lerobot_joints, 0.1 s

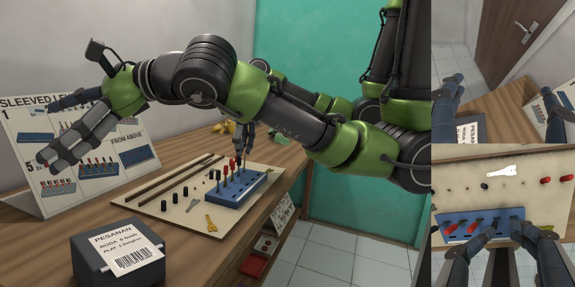R joints -13 -1 113 40 -99 114, 434 -63 108, 0 1 -100, 0 -100 -1, 22, tips 0 -21 146, 12 18 147, -12 18 146. L joints 36 -12 128 45 -48 85, 508 474 260, 65 57 -50, 75 -58 32, 126, tips 0 75 145, 12 -74 147, -12 -74 147. Torso joints 646. Base. Camera 109 739 364, 44 -86 -27, -88 -47 4
{"right_j1.pos": -13.4, "right_j2.pos": -0.7, "right_j3.pos": 113.4, "right_j4.pos": 40.0, "right_j5.pos": -98.9, "right_j6.pos": 114.5, "right_grip.pos": 17, "right_thumb_x.pos": 0.0, "right_thumb_y.pos": -20.6, "right_thumb_z.pos": 146.1, "right_index_x.pos": 11.5, "right_index_y.pos": 18.3, "right_index_z.pos": 146.6, "right_middle_x.pos": -11.5, "right_middle_y.pos": 18.3, "right_middle_z.pos": 146.5, "left_j1.pos": 36.2, "left_j2.pos": -11.9, "left_j3.pos": 127.9, "left_j4.pos": 45.5, "left_j5.pos": -48.1, "left_j6.pos": 84.8, "left_grip.pos": 100, "left_thumb_x.pos": 0.0, "left_thumb_y.pos": 75.2, "left_thumb_z.pos": 145.4, "left_index_x.pos": 11.5, "left_index_y.pos": -74.0, "left_index_z.pos": 146.6, "left_middle_x.pos": -11.5, "left_middle_y.pos": -74.1, "left_middle_z.pos": 146.5, "t1.pos": 646.3, "forward.pos": 0.0, "left.pos": 0.0, "turn_left.pos": 0.0}

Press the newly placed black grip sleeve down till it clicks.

{"right_j1.pos": -13.9, "right_j2.pos": 0.8, "right_j3.pos": 115.3, "right_j4.pos": 39.5, "right_j5.pos": -101.4, "right_j6.pos": 117.5, "right_grip.pos": 20, "right_thumb_x.pos": 0.0, "right_thumb_y.pos": -24.1, "right_thumb_z.pos": 147.9, "right_index_x.pos": 11.5, "right_index_y.pos": 19.2, "right_index_z.pos": 146.5, "right_middle_x.pos": -11.5, "right_middle_y.pos": 18.0, "right_middle_z.pos": 146.4, "left_j1.pos": 36.3, "left_j2.pos": -11.9, "left_j3.pos": 128.0, "left_j4.pos": 45.5, "left_j5.pos": -48.2, "left_j6.pos": 84.8, "left_grip.pos": 100, "left_thumb_x.pos": 0.0, "left_thumb_y.pos": 75.2, "left_thumb_z.pos": 145.4, "left_index_x.pos": 11.5, "left_index_y.pos": -74.1, "left_index_z.pos": 146.5, "left_middle_x.pos": -11.5, "left_middle_y.pos": -74.1, "left_middle_z.pos": 146.5, "t1.pos": 646.3, "forward.pos": 0.2, "left.pos": -0.1, "turn_left.pos": 0.0}
